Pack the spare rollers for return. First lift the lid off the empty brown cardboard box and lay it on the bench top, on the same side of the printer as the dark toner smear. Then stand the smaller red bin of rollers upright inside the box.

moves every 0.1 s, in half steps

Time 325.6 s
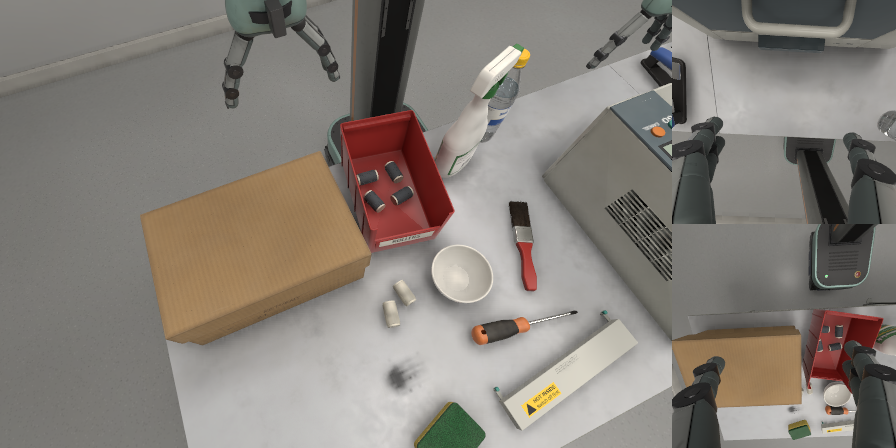C565 R481590347500600500592500538126t500425646i512574647m488574647e430512405 L646626402500600500407500462126t500575645i512426647m488426647e617585474

R501498504t500501500i500499500m500499500 L500498502
R500504502t500509500i500491500m500491500
R504516497498502500500t500512500i500488500m500488500
R507526493t500511500i500489500m500489500
R508552490489516498500t500508499i500490499m500490499
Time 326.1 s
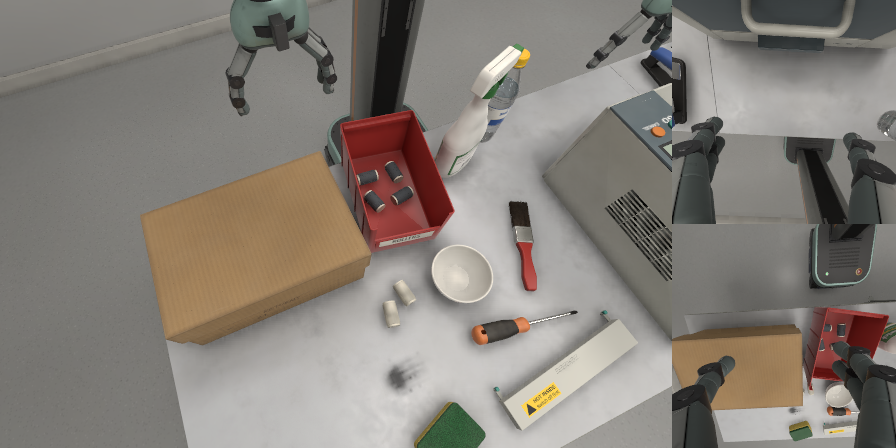C565 R482595345501600499593500536106t500438646i512561647m488561647e432529409 L646626402500600500407500462126t500575645i512426647m488426647e616585474

R506582487477534496500t500506500i500489500m500489500
R496584493468546494500t500506500i500489500m500489500
R486570503463554489500t500506500i500488500m500488500
R481554508461556487500t500507500i500489500m500489500
R484540511466548484500t500508500i500489500m500489500
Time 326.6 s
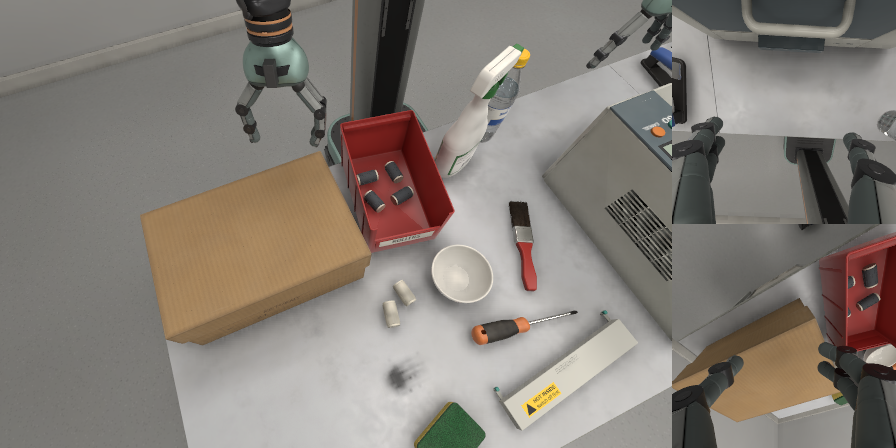C565 R479615344501595469600496492080t500447646i512544647m488544647e429529416 L646626402500600500407500462126t500575645i512426647m488426647e616585474

R487526509474536483500t500509500i500495500m500495500
R489518508478530484500t500509500i500496500m500496500
R492516510478528484500t500509500
R490516512480528483500t500501500i500496500m500496500
R488514511480528483500t500501500i500499500m500499500
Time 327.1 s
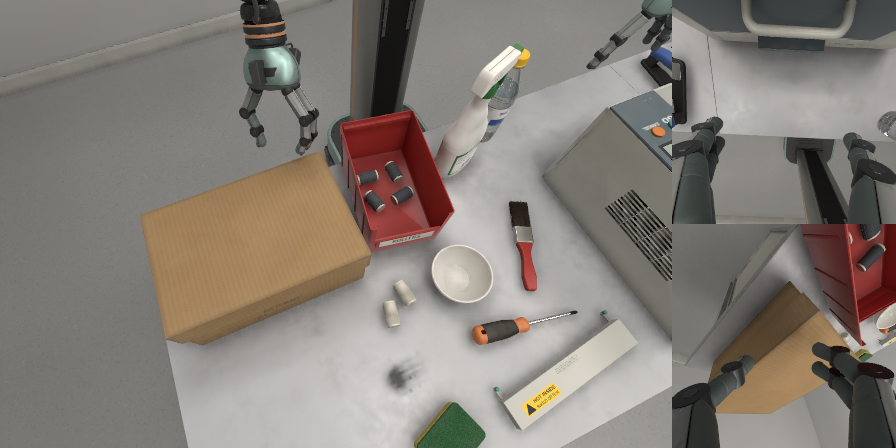C565 R476620345504587452593480471064t500458646i512539647m488539647e428515411 L646626402500600500407500462126t500575645i512426647m488426647e616585474

R480514512476532480500t500505499i500496499m500496499
R476516515473534475500t500516497i500489498m500489498
R478518514471536469500t500501500i500499500m500499500
R478516514471536469500t500497501i500504501m500504501
R478516514469534465500t500494501
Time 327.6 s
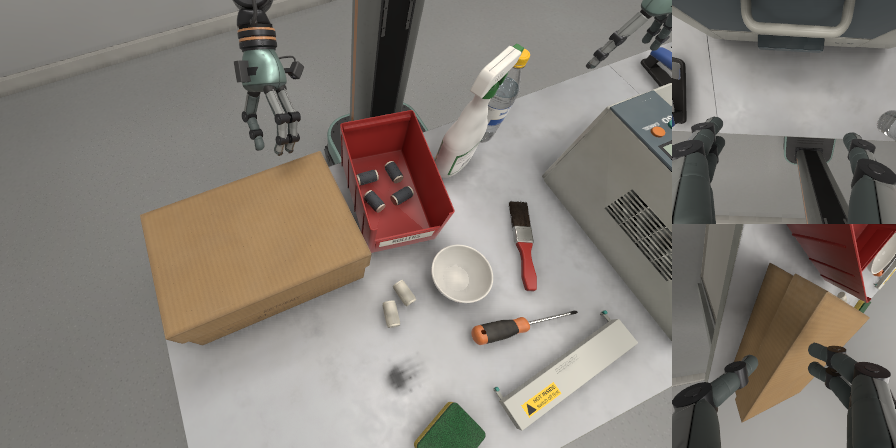C565 R470625348505571429569447452057t500462646i512536647m488536647e426528429 L646626402500600500407500462126t500575645i512426647m488426647e616585474

R476516513468532461500i500504500m500504500
R476514513468530460500
R476514513468530460500
R477514509471524459500
R479512506474520460500
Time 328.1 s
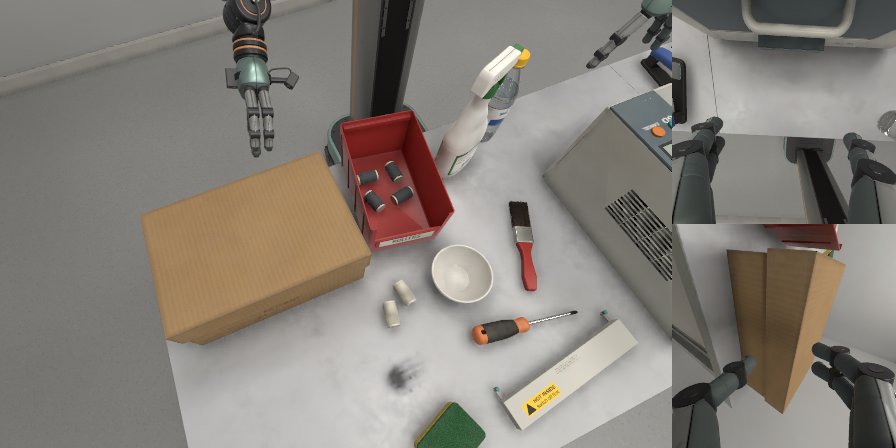C565 R463629350506547412531415457061t500461645i512538647m488538647e432545450 L646626402500600500407500462126t500575645i512426647m488426647e616585474

R480510504474518462500
R482510502475516464500
R486510493478512470500
R491510485485508476500
R498504488491504487500
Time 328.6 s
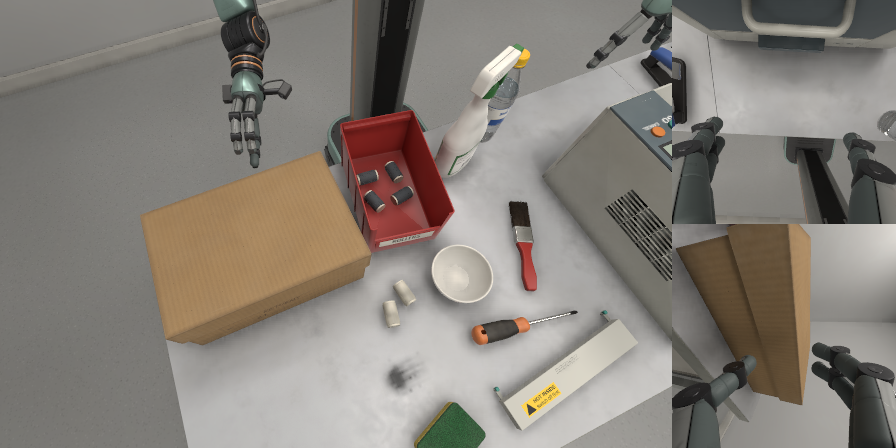C565 R459632348505529404502404471061t500461645i512538647m488538647e441556456 L646626402500600500407500462126t500575645i512426647m488426647e616585474

hold
R500498502500500498500
hold
hold
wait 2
R502496502
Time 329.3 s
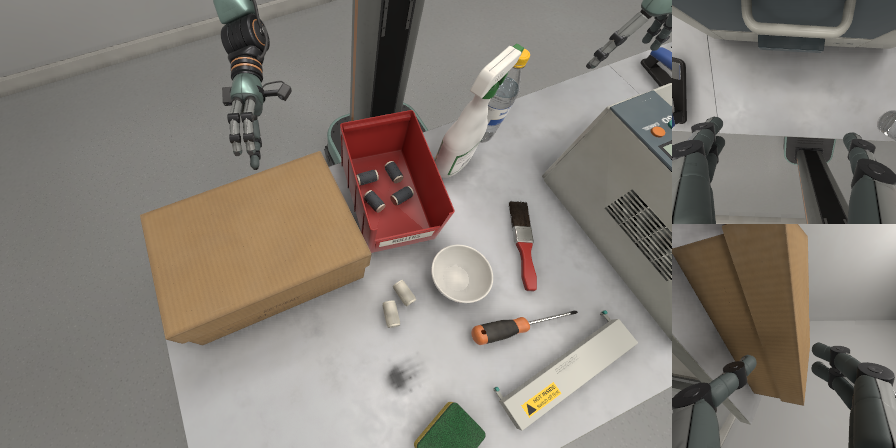C565 R459632348505528404501404472061t500461645i512538647m488538647e442557456 L646626402500600500407500462126t500575645i512426647m488426647e616585474

R503494504
hold
hold
R500498500
R502502487
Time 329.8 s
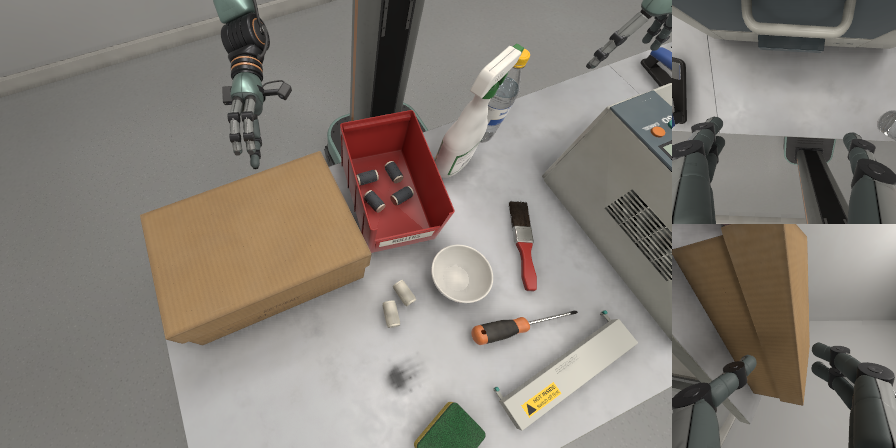C565 R459632348505528404501404472061t500461645i512538647m488538647e442557456 L646626402500600500407500462126t500575645i512426647m488426647e616585474

R503508475
R503512463
R504512458
R503508463
R502506471
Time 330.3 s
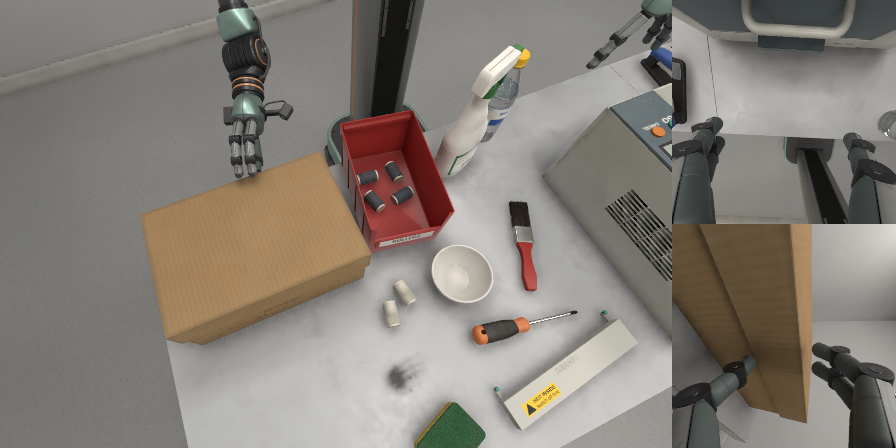C565 R460635337505528404501404472061t500461645i512538647m488538647e446563450 L646626402500600500407500462126t500575645i512426647m488426647e616585474

R501504484
R501500494
R500498500
hold
Rt500505500i500495500m500495500
hold
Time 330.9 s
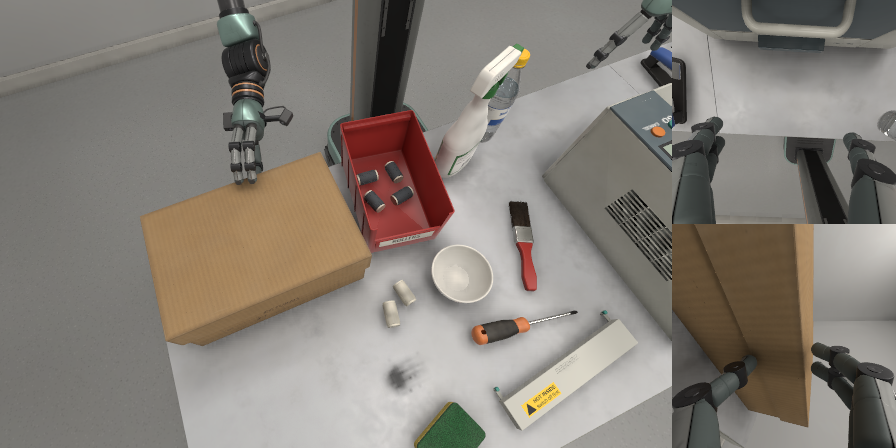C565 R460636335505528404501404472057t500463645i512536647m488536647e448564448 L646626402500600500407500462126t500575645i512426647m488426647e616585474

Rt500505500i500495500m500495500
Rt500505500i500495500m500495500
Rt500505500i500495500m500495500
Rt500505500i500495500m500495500
Rt500505500i500495500m500495500
Rt500501500i500499500m500500499
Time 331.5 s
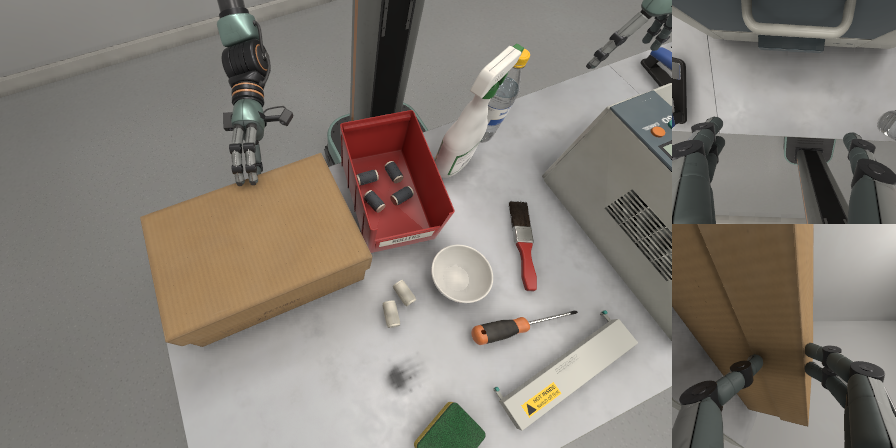C565 R460636335505528404501404472045t500468646i512530647m488531647e448564448 L646626402500600500407500462126t500575645i512426647m488426647e616585474

Rt500508498i500495499m500495499
Rt500515495i500489497m500489497
Rt500521493i500485496m500484496
Ri500485496
Ri500485496
hold
Rt500521494
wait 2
R500492502
R500484502
R500476502
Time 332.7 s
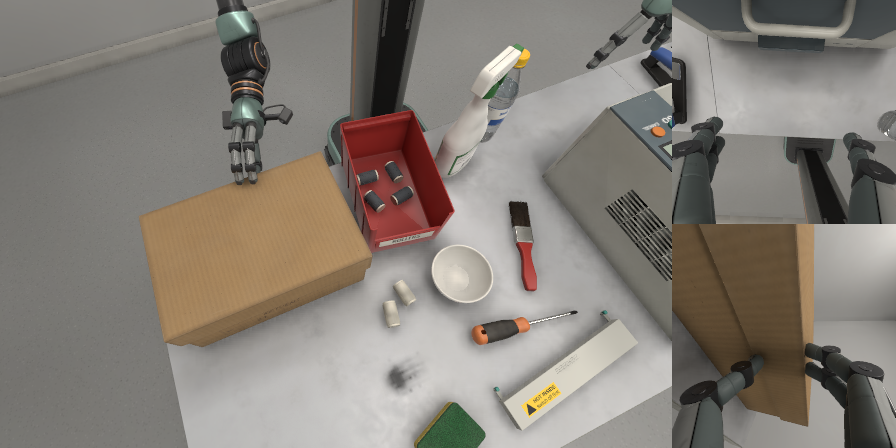C565 R460634335505529404501404472043t500469645i512529646m488530646e447563448 L646626402500600500407500462126t500575645i512426647m488426647e616585474

R501464504
R501452504
R500442502
R500436502
R502444502
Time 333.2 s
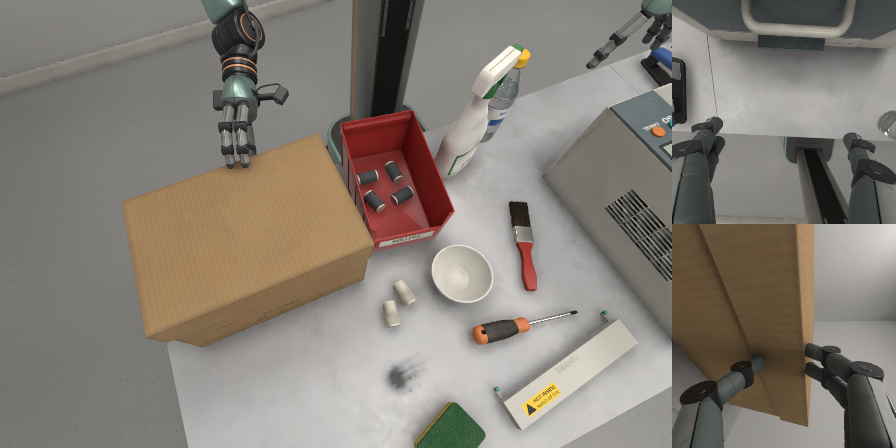C565 R460622335505529404501404471043t500469645i512529646m488530646e437552447 L646626402500600500407500462126t500575645i512426647m488426647e616585474

R503460504498500500500
R501474504
hold
hold
hold
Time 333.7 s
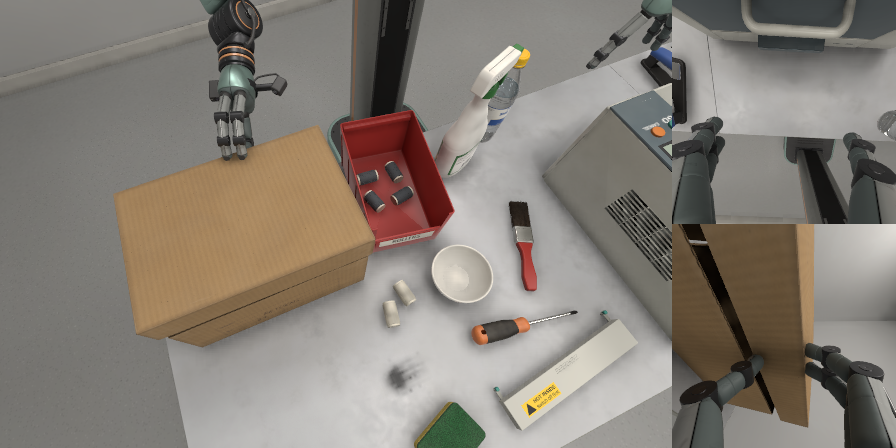C565 R460617335505528404502404472043t500469645i512529646m488530646e433546445 L646626402500600500407500462126t500575645i512426647m488426647e616585474

R514484507497498505500
R525468515492496512500
R533440522481494530500
R533418524469492551500
R526410519461490571500
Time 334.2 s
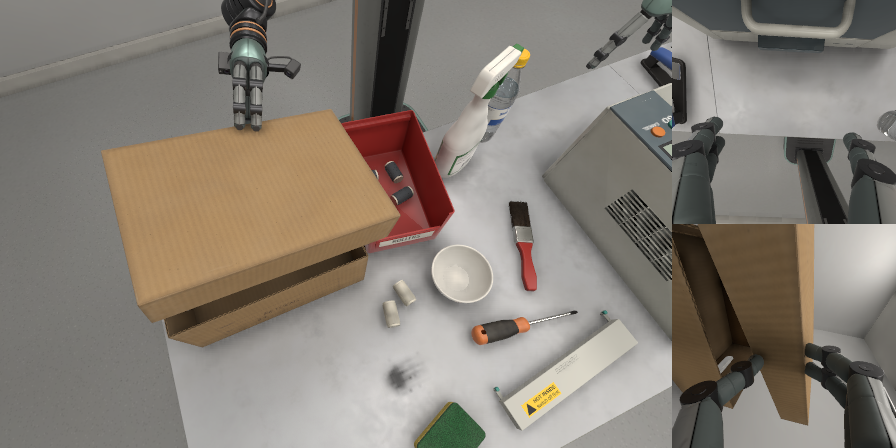C565 R466605339505517402524404484043t500469645i512529646m488529646e430542446 L646626402500600500407500462126t500575645i512426647m488426647e616585474

R517414513458494586500
R510422510456500596500
R506434511459506600500
R504448511463514603500
R502460512468520604500
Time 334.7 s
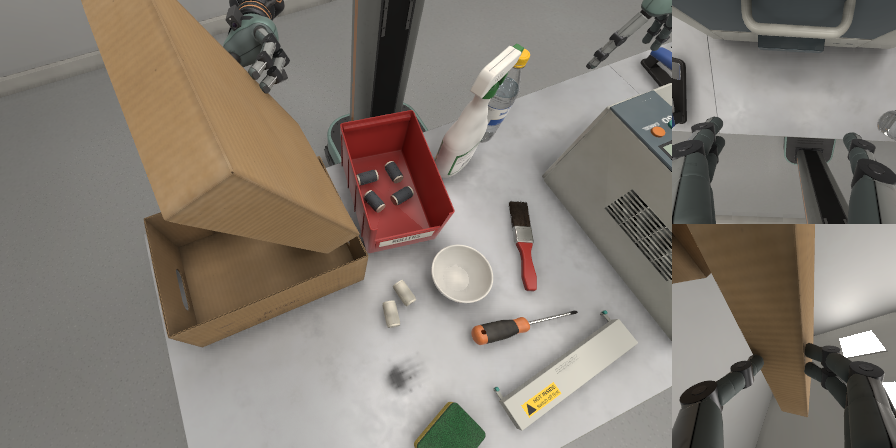C565 R469585341503481402594467509043t500469645i512528646m488529646e432544449 L646626402500600500407500462126t500575645i512426647m488426647e616584474

R502472512474524605500
R502486512479526602500
R503500514486528605500
R503512516494530603500
R503530518495532601500
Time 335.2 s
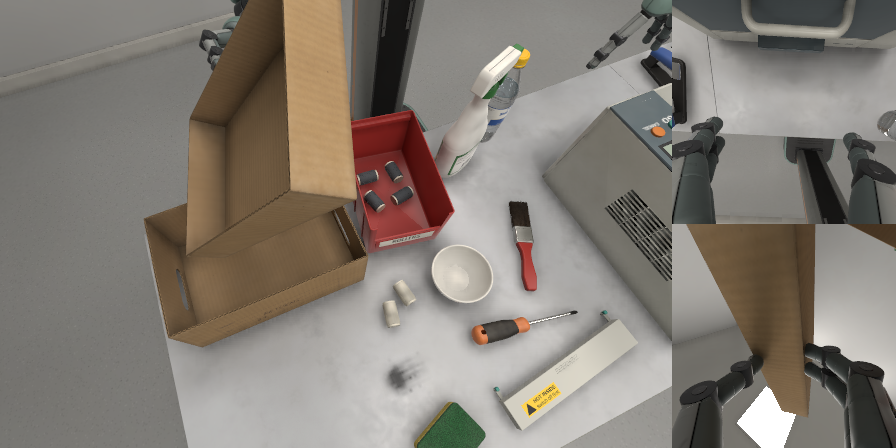C565 R469585344503471404581557486043t500469646i512528646m488529646e436550453 L646626402500600500407500462126t500575645i512426647m488426647e616584474

R506548519495532601500
R508568521497530598500
R511582522497526588500
R511600522498522572500
R511608522498516553500
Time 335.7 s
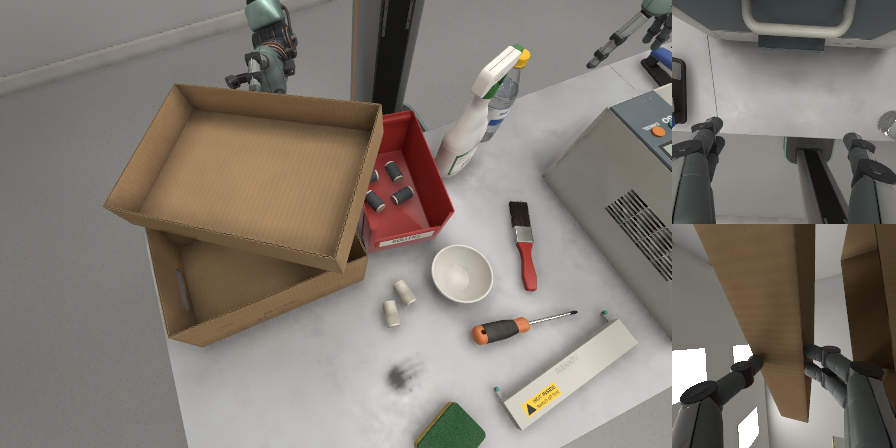C565 R471607350503471404511595471043t500469646i512528646m488529646e452566460 L646626402500600500407500462126t500575645i512426647m488426647e616585474

R510598518500508531500
R509578513500502512500
R506558509
R504540507
R501522506
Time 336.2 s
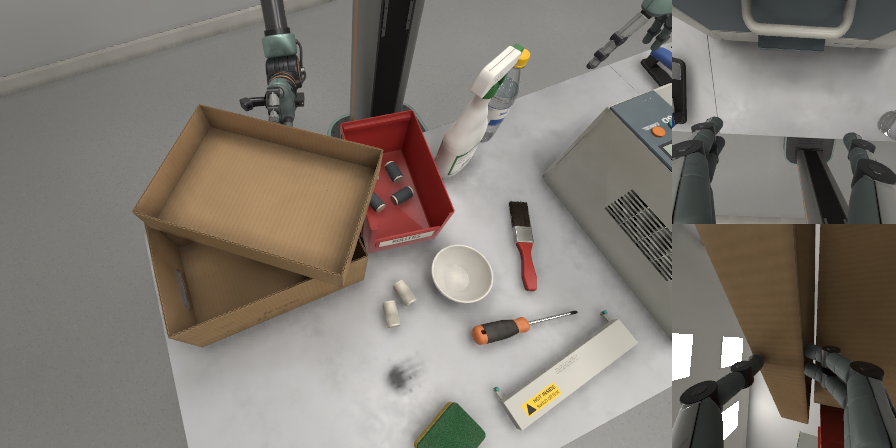C565 R473624352503471404501596471043t500469646i512528646m488529646e467576455 L646626402500600500407500462126t500575645i512426647m488426647e616585474

R501510504t500516495i500489498m500489498
Rt500506499i500496500m500496500
Rt500499500i500501500m500501500
Rt500498500i500502500m500502500
Rt500496500i500503500m500503500
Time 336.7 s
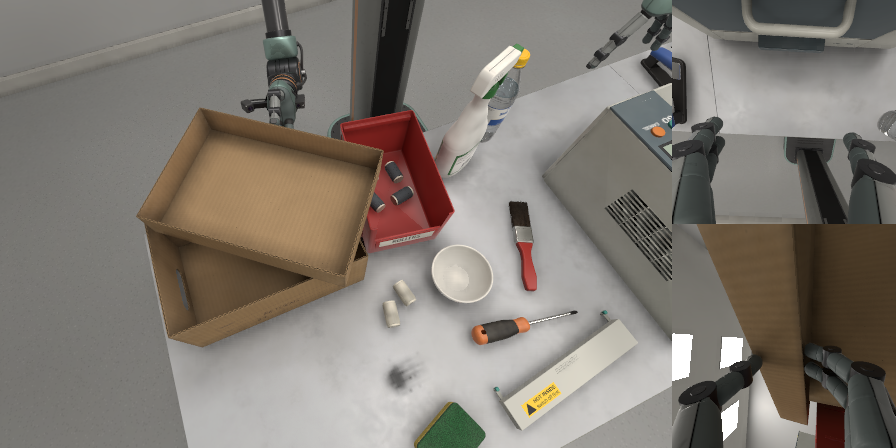C565 R473625352503471404501596471046t500467646i512530646m488531646e468577454 L646626402500600500407500462126t500575645i512426647m488426647e616585474

Rt500495500i500504500m500504500
Rt500495500i500506500m500505500
Rt500497500m500504500
Rm500503500
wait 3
R499498504t500497500i500504500m500503500
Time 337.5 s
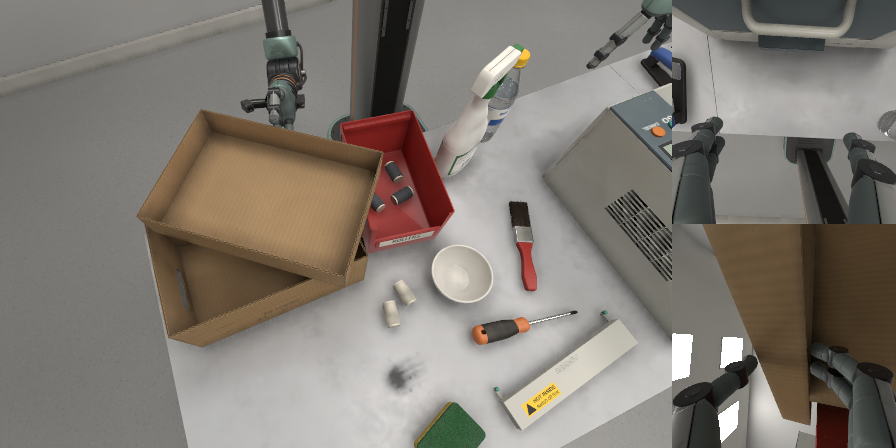C565 R473625352503471404501596471057t500462646i512536646m488537646e468577454 L646626402500600500407500462126t500575645i512426647m488426647e616585474

R500498510
R500498520m500503500
R500498533
R507492546502500491500
R518482551507498474500t500504500i500496500m500496500
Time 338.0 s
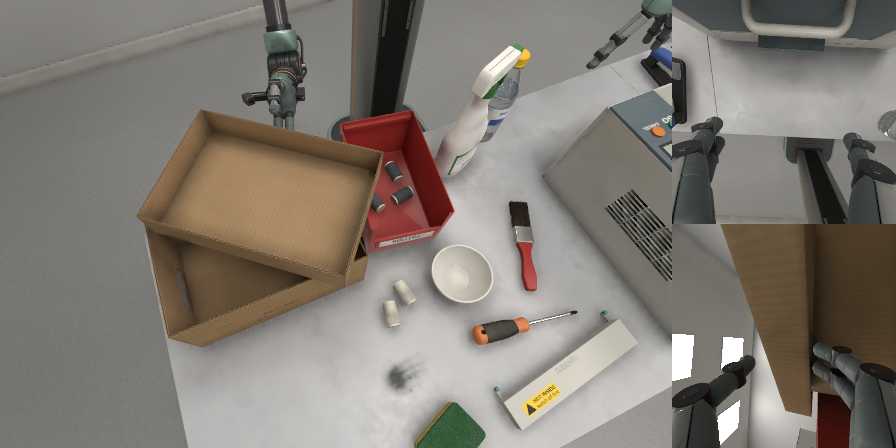C565 R473625358503472404503596472063t500459646i512540646m488540646e467576459 L646626402500600500407500462126t500575645i512426647m488426647e616585474

R532470537515498442500t500512500i500488500m500488500
R541458512519500411500t500512500
R544452493520504394500t500507500i500493500m500493500
R539454482517508391500t500506499i500496500m500496500
R538456474511514392500t500503500m500497500
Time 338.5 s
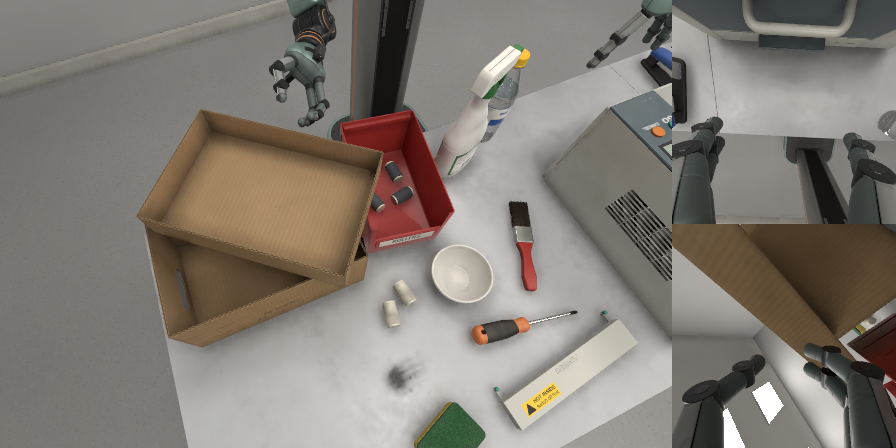C565 R483615361485493401571568484041t500471646i512529646m488529646e467570475 L646626402500600500407500462126t500575645i512426647m488426647e616585474

R535456471507520393500t500505499i500497500m500496500
R533456469503526391500t500512497i500491498m500491498
R530458468499532392500t500503500i500498500m500498500
R530462464496538395500t500497501
R529466460492542398500
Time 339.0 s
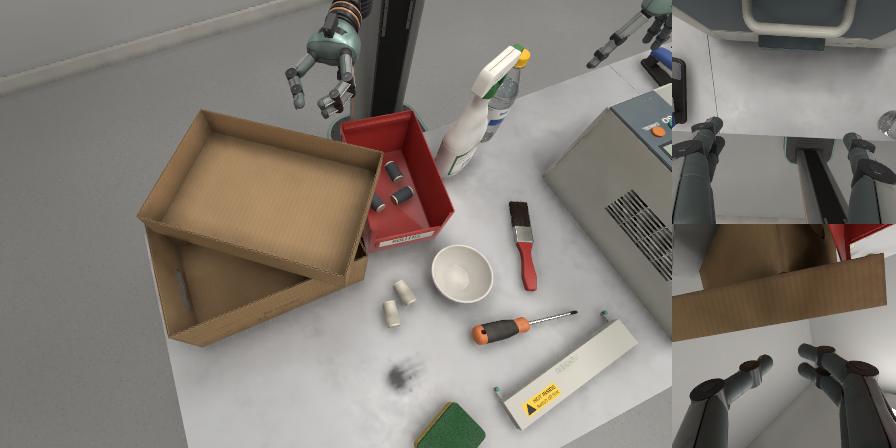C565 R491605352466519408590479462029t500478645i512524646m488523646e479574476 L646626402500600500407500462126t500575645i512426647m488426647e616585474

R528470458487546403500
R528472454485552403500
R528478454482556410500
R529478449479564412500
R530484447477568417500
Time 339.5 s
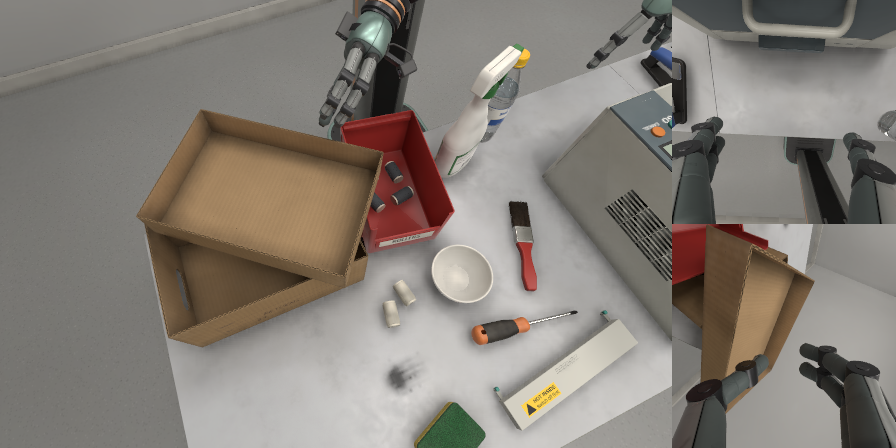C565 R498599339450543425516419443033t500474645i512525646m488524646e499584457 L646626402500600500407500462126t500575645i512426647m488426647e616585474

R530490445474572421500
R530494443471576426500
R531498439468580431500
R530506437467584437500
R528514437466586443500
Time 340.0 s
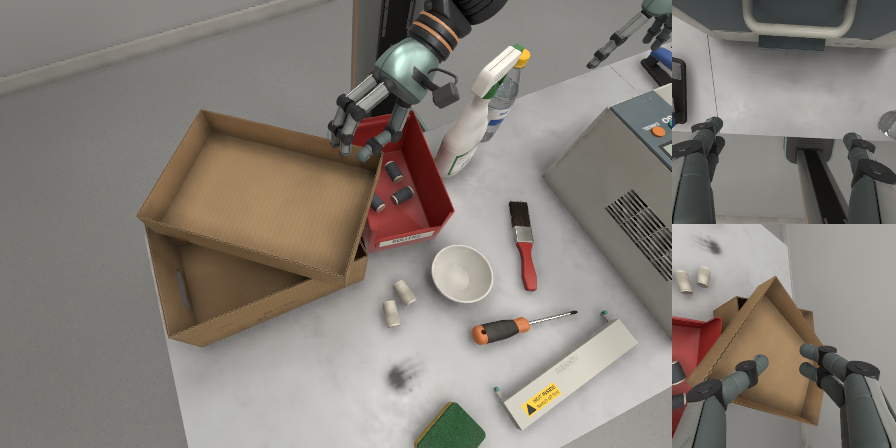C565 R506599324441563450433427487034t500474645i512525646m488524646e512583424 L646626402500600500407500462126t500575645i512426647m488426647e616585474

R527526440466586452500
R522532445468582460500
R513532461474562472500
R504524479483538485500
R501514494492518491500 L499498504
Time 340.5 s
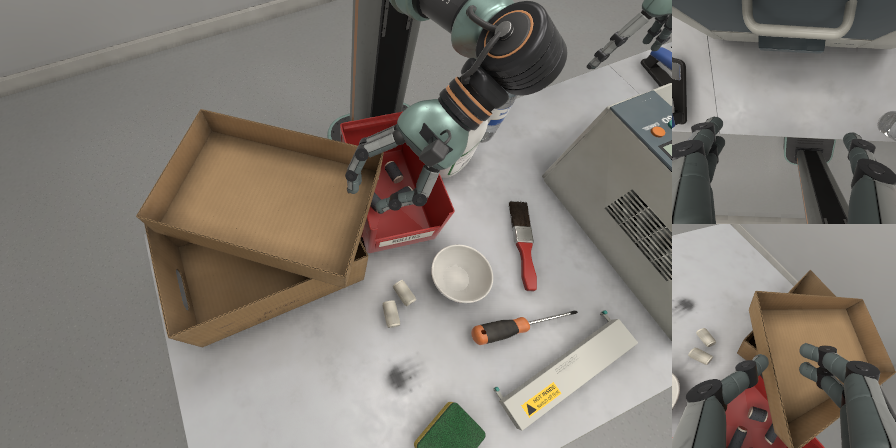C565 R511608311437572472426454548034t500474645i512525646m488524646e518573401 L646626402500600500407500462126t500575645i512426647m488426647e616585474

hold
hold
hold
hold
hold
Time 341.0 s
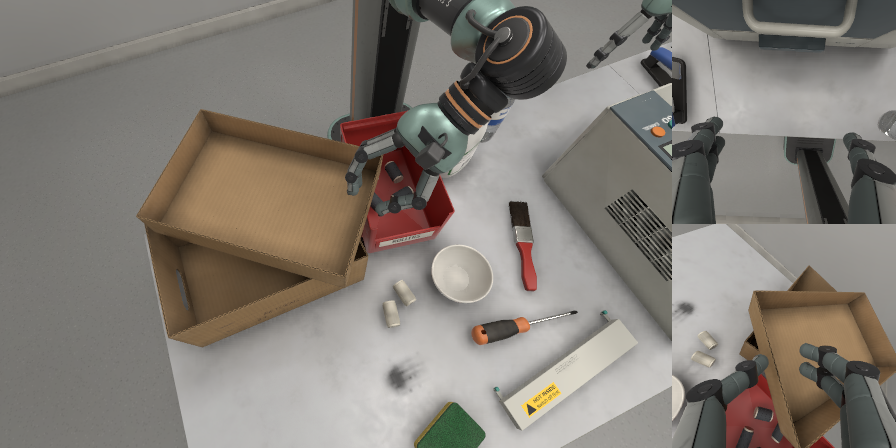C565 R511608311438573473426456550034t500474645i512525646m488524646e518573401 L646626402500600500407500462126t500575645i512426647m488426647e616585474

R498500500
hold
hold
hold
R500512502498502500500
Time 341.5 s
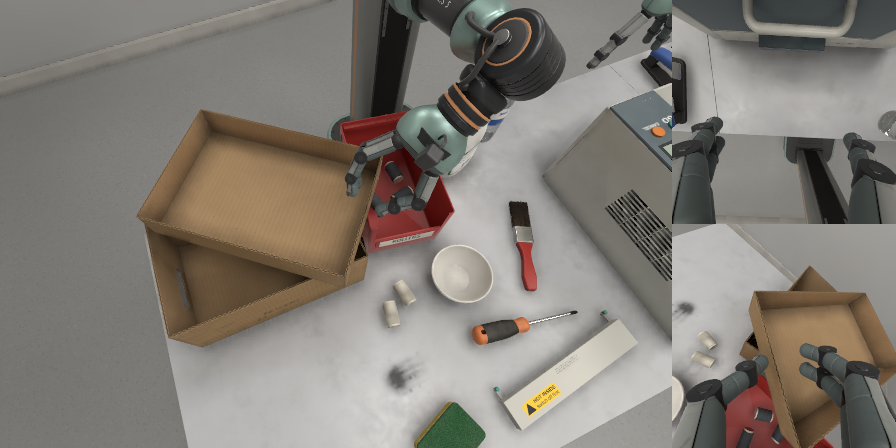C565 R511608311438573472426456550034t500474645i512525646m488524646e518573401 L646626402500600500407500462126t500575645i512426647m488426647e616585474

R500528500
R500544500
R500550500
R498546500
R498536502t500503500i500497500m500498500
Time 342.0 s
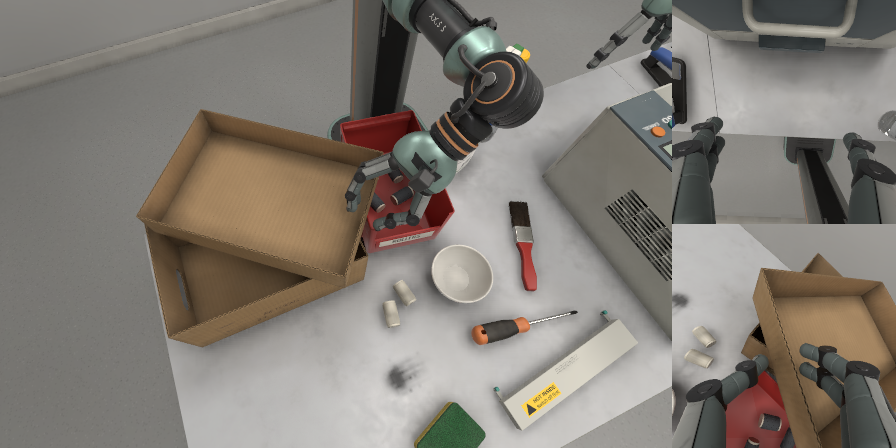C565 R511619310437573473426456551034t500474645i512525646m488524646e518573400 L646626402500600500407500462126t500575645i512426647m488426647e616585474

R498520502t500505499m500497500
R500508502t500502500m500498500
R500502502t500505498i500497499m500496499
Rt500499500i500499500m500500501
hold
Rt500502501i500498501m500497501
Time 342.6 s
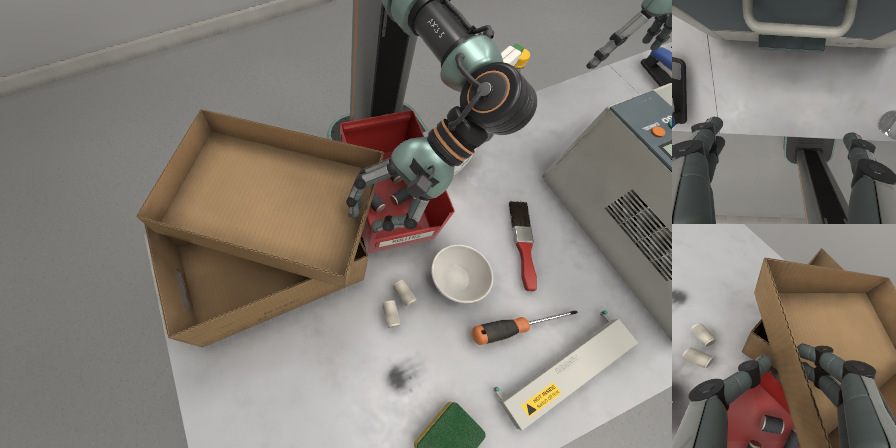C565 R511623310437573472426456551027t500478645i512522646m488522647e518572400 L646626402500600500407500462126t500575645i512426647m488426647e616585474

Ri500496501m500494500
Rm500494499
Rt500504500i500495500m500494499
Rt500504500i500494500m500494500
Rt500504500i500494500
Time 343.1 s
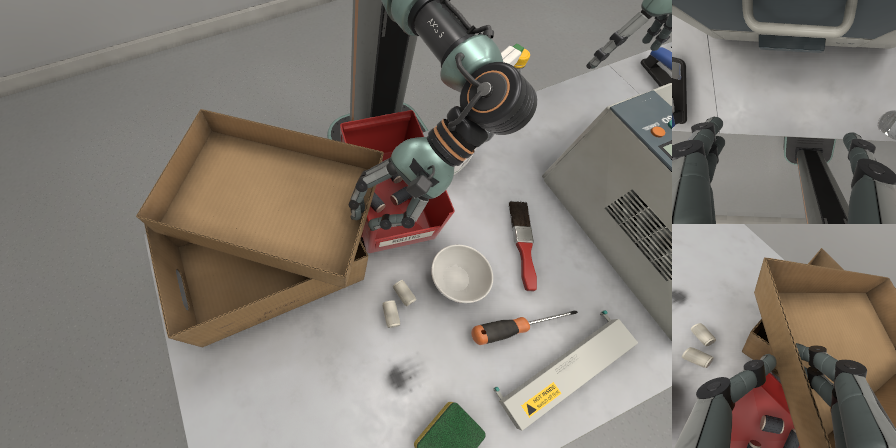C565 R511623310437573472426456551014t500484645i512515647m488513647e518573400 L646626402500600500407500462126t500575645i512426647m488426647e616585474

Rt500504500i500494500m500495500
Rt500504501i500494500m500495500
Rt500504501i500494500m500494500
Rt500505500i500494500m500494500
Rt500506499i500495499m500498499
Rt500505498i500496498m500496498
Rt500512494i500491495m500491495
Rt500518490i500485492m500485493
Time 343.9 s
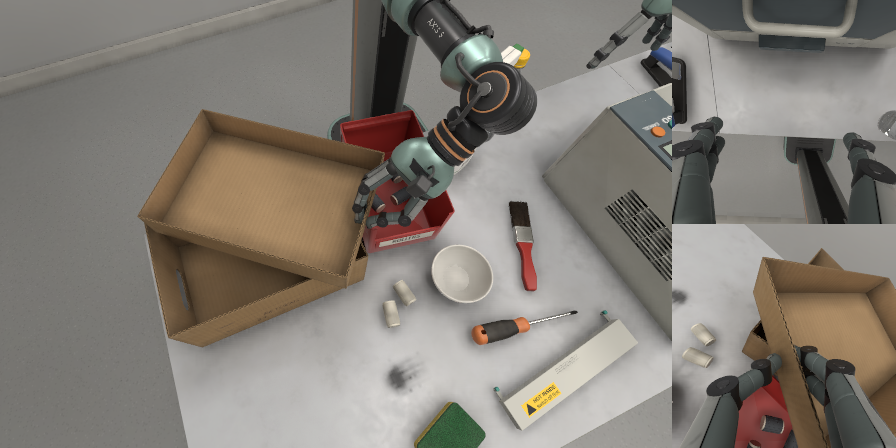C565 R511623310437573472426456551001t500490646i512508647m488508647e518573400 L646626402500600500407500462126t500575645i512426647m488426647e616585474

Rt500518490i500485492m500484492
Ri500485493
Rm500485493
R499496504
Ri500484492
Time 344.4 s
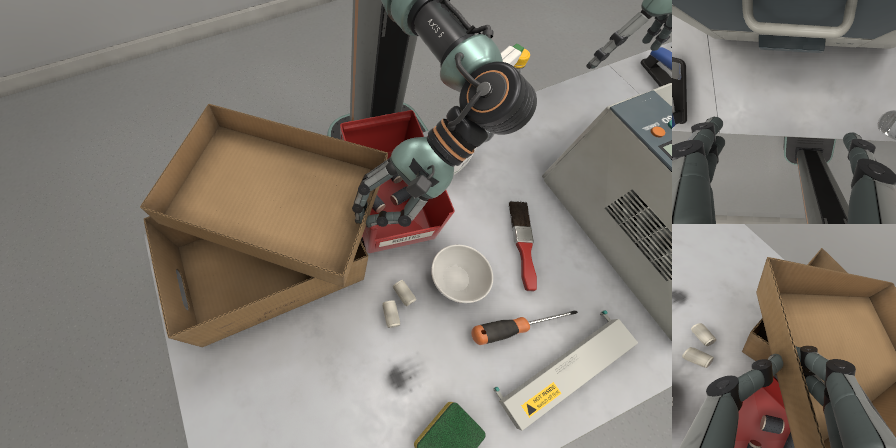C565 R511623310438573472426456551000t500491645i512507647m488506646e518573400 L646626402500600500407500462126t500575645i512426647m488426647e616585474

hold
R498496502
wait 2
R500494502 L500488502496500499500
R500490502 L500474502491500496500
R500480502 L500458502486500493500
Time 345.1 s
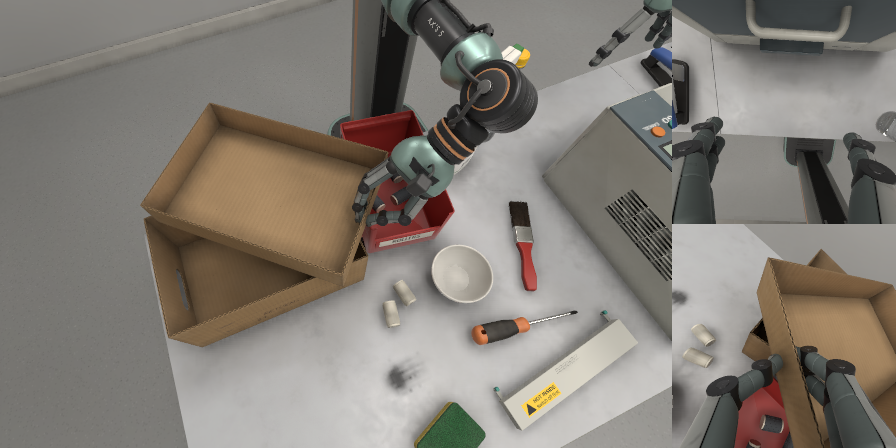C565 R511622310438573472426456551000t500491645i512507647m488506646e518573400 L646624402502600497407500462126t500575645i512426647m488426647e616585475

R500470500 L500446502482500491500
R500460492500498500500 L501454504486500493500
R502450479500492500500 L500468502491500496500
R506446458502480500500 L500486502496500499500
R510448437504468499500
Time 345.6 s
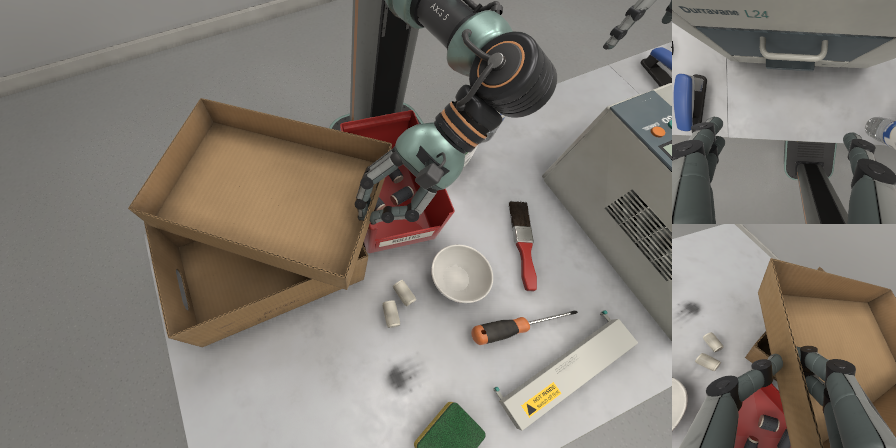C565 R512611305440574468422456545000t500491645i512508647m488506646e518571398 L647614402507599487407501462126t500575645i512426647m488426647e614585478

R513464420504456499500
R512478408502448500500
R512490404500444502500 L498498502
R512500406498442502500
R513504410495444505500
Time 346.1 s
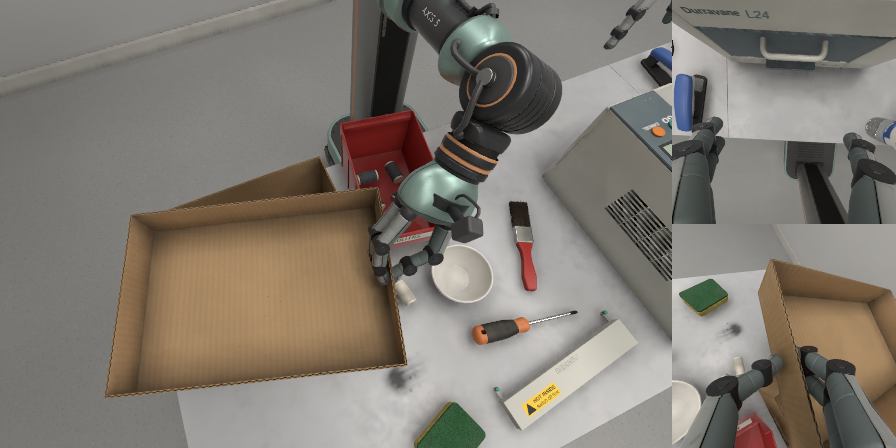C565 R516607281459574447411455505000t500491645i512507647m488506646e514564387 L647615402507599487407501462126t500575645i512426647m488426647e615585479

R512504418493450505500
R509500441495462505500
R506494466496476503500
R503494485496488501500
hold
